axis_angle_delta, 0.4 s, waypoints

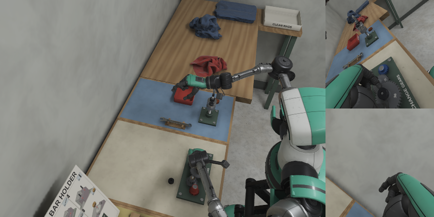R 564 -241 231, 61 10 -79, 78 13 61, 39, tips 15 9 124, 16 84 126, 6 43 74, -10 40 66, -22 40 60. L 403 33 73, 0 1 -100, -7 100 1, 18, tips 15 -24 124, 15 -70 126, 7 -45 64, -10 -43 56, -22 -42 52. Base. Camera 404 799 1142, 16 -70 -70, -96 -26 4

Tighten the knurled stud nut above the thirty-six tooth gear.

right position: 0.0 -0.1 0.0; gripper: 4.0; thumb: 0.0 0.0 0.0; middle: 0.0 0.1 -0.1; ring: 0.0 0.0 0.0; little: 0.0 0.0 0.0
left position: -0.3 -0.1 0.0; rotation: -0.01 0.00 1.00 34.8; gripper: 1.7; thumb: 0.0 0.0 0.0; index: 0.0 0.0 0.0; middle: 0.0 0.1 0.8; ring: 0.0 0.2 0.7; little: 0.1 0.3 0.7
base: 0.0 0.0 0.0
